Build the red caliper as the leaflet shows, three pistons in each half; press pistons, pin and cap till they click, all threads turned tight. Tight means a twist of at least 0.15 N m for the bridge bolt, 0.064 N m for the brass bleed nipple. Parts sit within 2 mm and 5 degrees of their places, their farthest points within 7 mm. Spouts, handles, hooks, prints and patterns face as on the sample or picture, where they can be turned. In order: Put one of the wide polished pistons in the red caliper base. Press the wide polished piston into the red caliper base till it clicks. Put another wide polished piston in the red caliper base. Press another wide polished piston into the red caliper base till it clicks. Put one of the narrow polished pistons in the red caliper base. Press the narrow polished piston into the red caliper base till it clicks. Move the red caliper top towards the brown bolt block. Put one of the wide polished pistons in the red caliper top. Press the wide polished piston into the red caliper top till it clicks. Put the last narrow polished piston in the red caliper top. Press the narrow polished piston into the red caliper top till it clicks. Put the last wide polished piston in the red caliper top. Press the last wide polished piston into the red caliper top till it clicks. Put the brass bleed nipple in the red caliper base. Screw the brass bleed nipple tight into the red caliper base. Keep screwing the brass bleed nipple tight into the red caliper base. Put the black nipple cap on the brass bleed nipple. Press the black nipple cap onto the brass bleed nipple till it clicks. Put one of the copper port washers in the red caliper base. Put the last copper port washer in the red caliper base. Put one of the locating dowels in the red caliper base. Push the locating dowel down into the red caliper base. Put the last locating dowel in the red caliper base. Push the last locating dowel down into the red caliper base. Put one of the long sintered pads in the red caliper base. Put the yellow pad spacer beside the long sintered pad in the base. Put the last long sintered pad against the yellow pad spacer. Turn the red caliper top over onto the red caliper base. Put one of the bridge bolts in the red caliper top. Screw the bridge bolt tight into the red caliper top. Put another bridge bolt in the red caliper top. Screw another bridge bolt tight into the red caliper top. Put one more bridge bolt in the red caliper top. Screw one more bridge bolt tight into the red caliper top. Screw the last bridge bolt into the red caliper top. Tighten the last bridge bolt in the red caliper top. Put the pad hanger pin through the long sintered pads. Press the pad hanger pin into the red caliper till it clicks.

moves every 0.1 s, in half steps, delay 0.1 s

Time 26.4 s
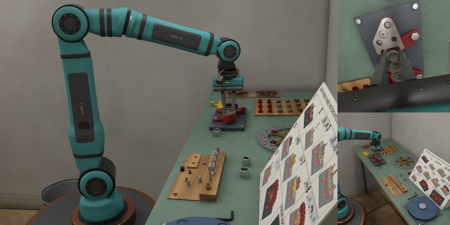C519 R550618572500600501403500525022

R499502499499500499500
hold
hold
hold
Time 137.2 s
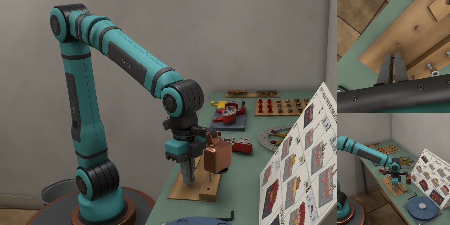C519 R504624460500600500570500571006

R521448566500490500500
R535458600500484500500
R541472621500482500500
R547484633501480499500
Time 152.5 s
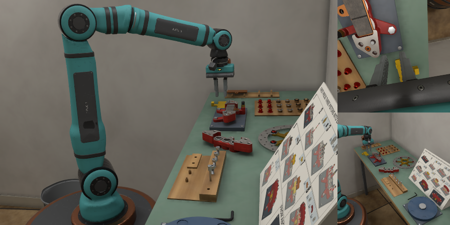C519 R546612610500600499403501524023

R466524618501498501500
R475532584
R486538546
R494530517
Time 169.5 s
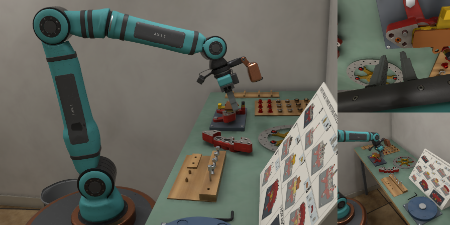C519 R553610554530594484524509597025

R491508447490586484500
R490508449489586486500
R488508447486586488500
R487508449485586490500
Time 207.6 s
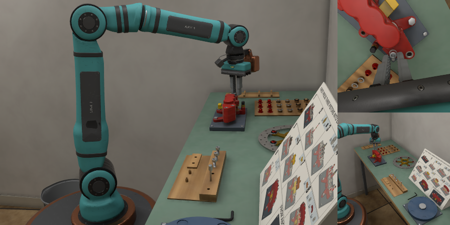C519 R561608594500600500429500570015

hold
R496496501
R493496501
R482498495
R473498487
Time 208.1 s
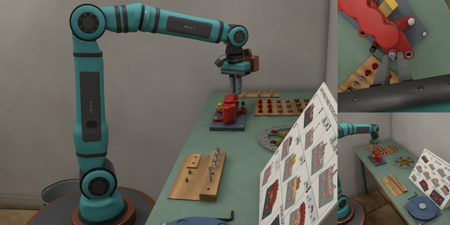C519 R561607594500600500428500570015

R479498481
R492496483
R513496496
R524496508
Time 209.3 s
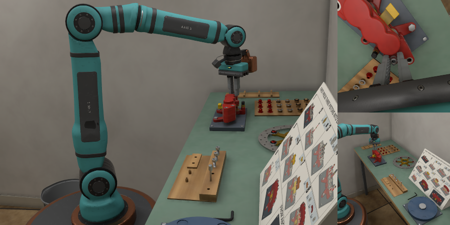C519 R559607592500600500428500570015

R517498515
R503498514
R483498502
R472498491
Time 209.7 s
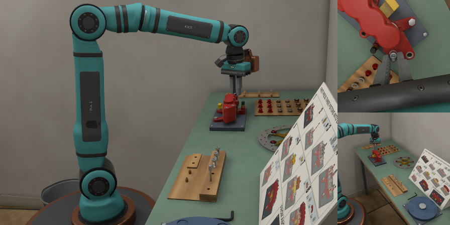C519 R561608594500600500428500570015

R479496481
R493496484
R513496496
R524498508
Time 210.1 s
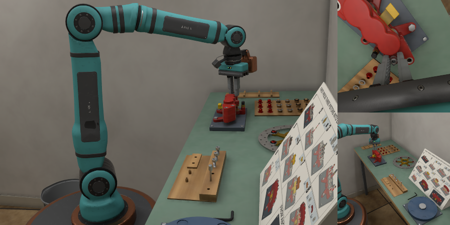C519 R559607591500600500428500570015

R517498515
R503498514
R483498502
R472498491
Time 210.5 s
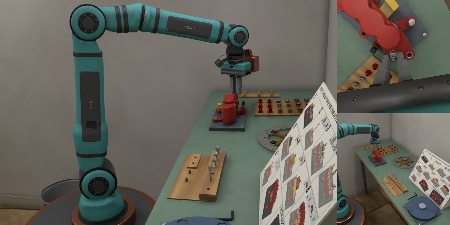C519 R561608594499600500428500570015

R479496481
R493496484
R513496496
R524498508
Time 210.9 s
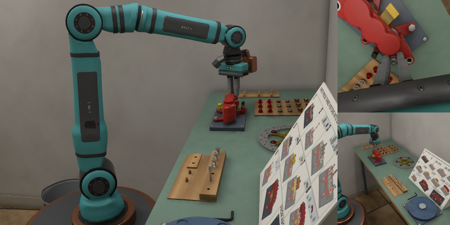C519 R559607591500600500428500570015

R517498515
R503498514
R483498502
R472498491
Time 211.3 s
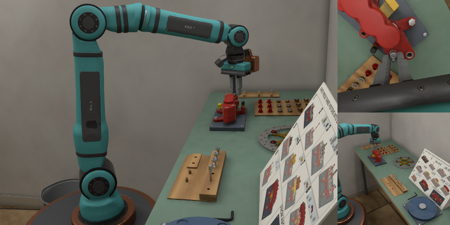C519 R561608594499600500428500570015

R479496481
R493496484
R513496496
R524498508
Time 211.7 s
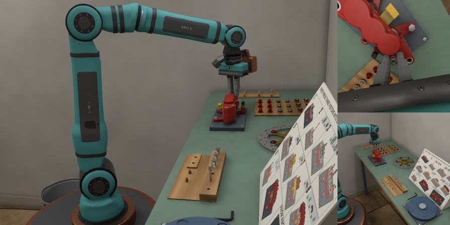C519 R559607591500600500428500570015

R517498515
R503498514
R483498502
R472498491
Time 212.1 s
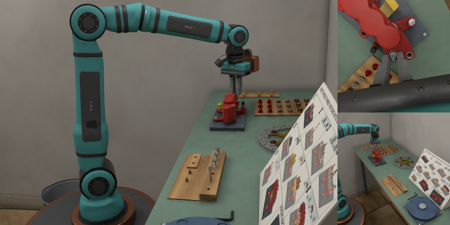C519 R561608594499600500428500570015

R476496484
R488496484
hold
R499496496
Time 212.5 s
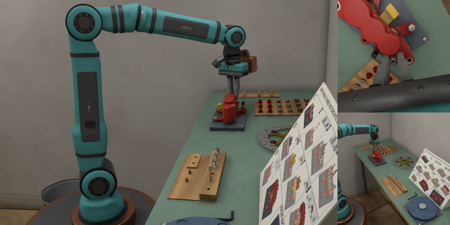C519 R558608591500600500429500570015

hold
hold
R503498503
R506498506500502500500
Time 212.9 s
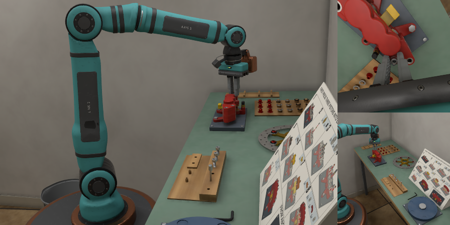C519 R558607591500600500428500570015

R508498509500510500500
R508498509500520500500
R506498506500520500500
R503498503500512500485
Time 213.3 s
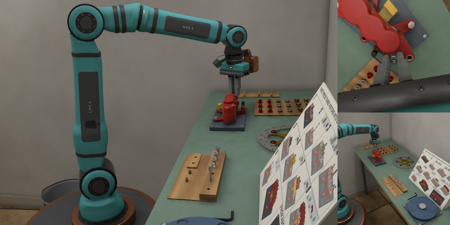C519 R560608593500600500433500575015

hold
hold
hold
R499498499500506500500
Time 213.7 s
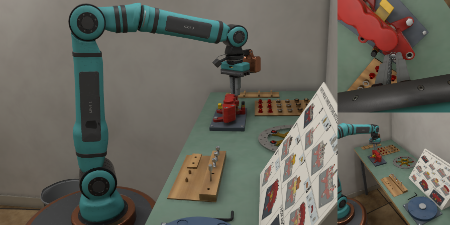C519 R560608593500600500436500577010

R500498497500534500500
R500498497500568500500
R502498496500594497500
R500498494500598497500
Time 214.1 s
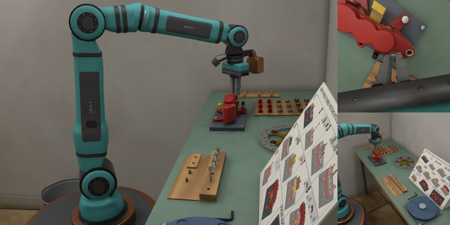C519 R560608593499600500462500593010

R500498497499572499500
R500498497500540500500
R499498499
hold
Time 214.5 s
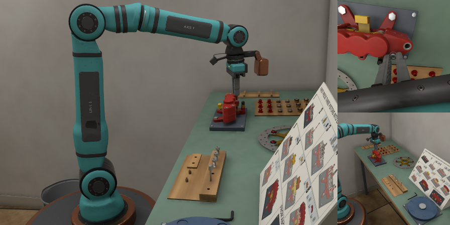C519 R561607592500600500493500600011

hold
R499498499500502500510
R499498499500502500508
hold
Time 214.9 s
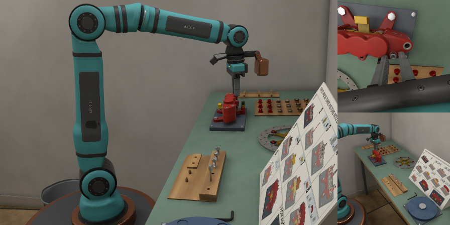C519 R561608592500600500493500600019

hold
R499494499
R499482499
R496466496
R489454474500504500500
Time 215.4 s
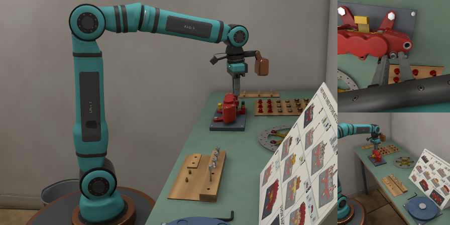C519 R561606592500600500494500600019

R481450449500508500500
R471468414500514500500
R464488393499518499500
R460508377499520499500
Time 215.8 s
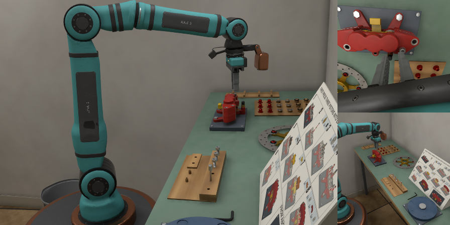C519 R558600583500600500499500600019

R459514373500520500500
R458516372500520500500
R458516372500520500500
R458516372499520499500
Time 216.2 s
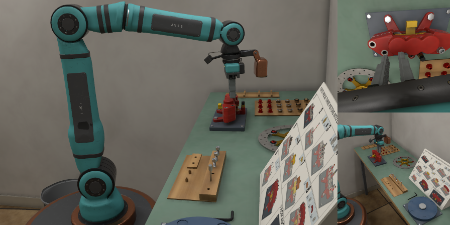C519 R551602562500600501511499599019

R458516372497520500500
R458516372497520500500
R459516373499522501500
R459516373499522501500
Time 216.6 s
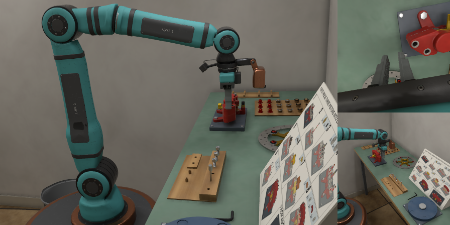C519 R544605540500600501523499597019

R458516372497522500500
R458516372497520500500
R458516372497520500500
R458516372499520501500
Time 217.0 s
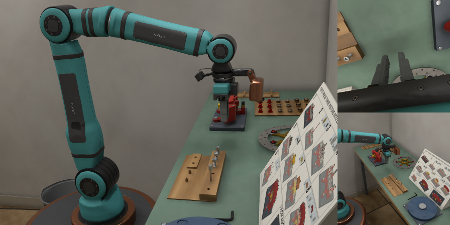C519 R537608519500600501535499594019

R459516373497520500500
R459516373499520499500
R459516373499520499500
R459516376499520501500
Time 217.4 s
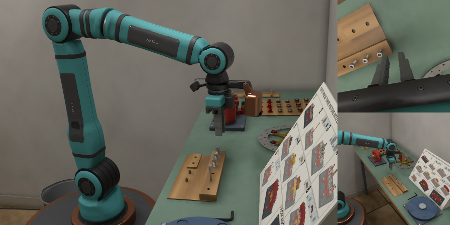C519 R530611497500600501546499589019

R463514383499520501500
R468512406499516501500
R476506432497512500500
R487504463
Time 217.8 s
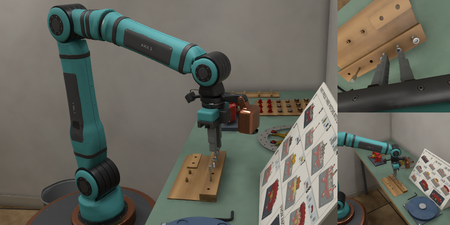C519 R524614479500600501556499583019

hold
hold
hold
hold
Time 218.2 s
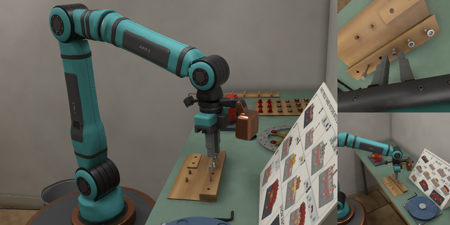C519 R523614476500600500557500582019

hold
hold
R498496504
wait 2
R499498501
hold
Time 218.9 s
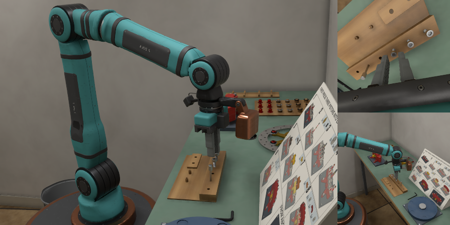C519 R523614476500600500557500582019

hold
R499508501
R499520501
R500528500
R500526500
R499516501
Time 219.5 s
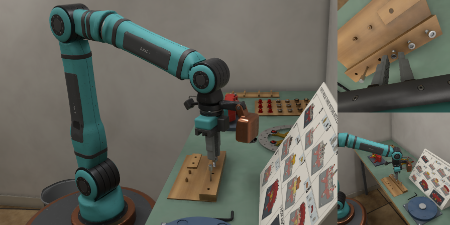C519 R523618476500600500557500582019

hold
hold
hold
R499498501500500500481
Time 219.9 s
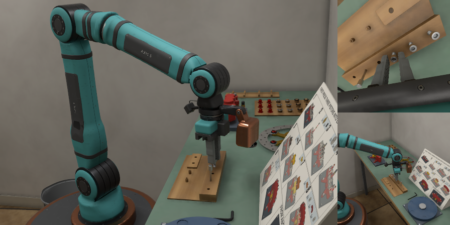C519 R523619476500600500557500582019

hold
hold
hold
R499488501
R499472501
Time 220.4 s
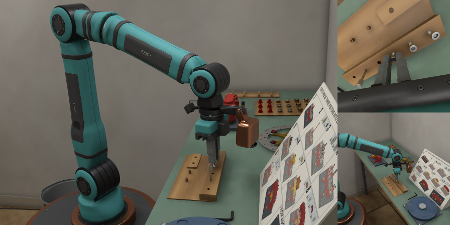C519 R523619476500600500557500582012

R501444507
R505414520500502500500
R513410548500504500500
R525432587500508500500
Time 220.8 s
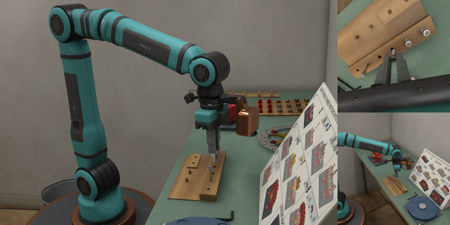C519 R524608478500600500558500582012

R536462618500512500500
R541478632500514500500
R542484637501514499500
R542484637501514499500
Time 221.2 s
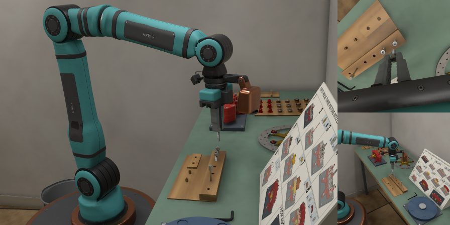C519 R531603499500600499564501577012

R541484638501514499500
R541486638503516500500
R541486638503516500500
R544486638503516500500
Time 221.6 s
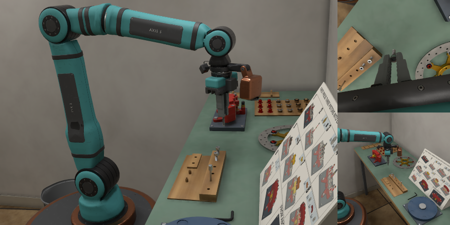C519 R538600522500600499570501571012

R544486638501514499500
R544486638501514499500
R541486635501514499500
R539486634503514500500
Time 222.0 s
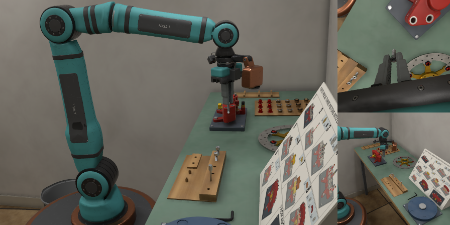C519 R546598545500600499576501565012

R534490617503512500500
R526498588503510500500
R517504553
hold
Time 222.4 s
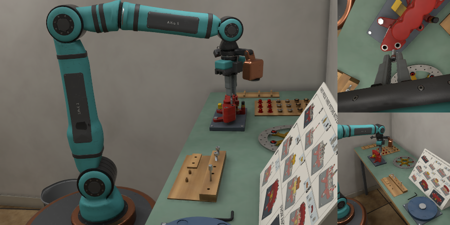C519 R551597561500600500580500560012

R503500509
R499498501
hold
hold
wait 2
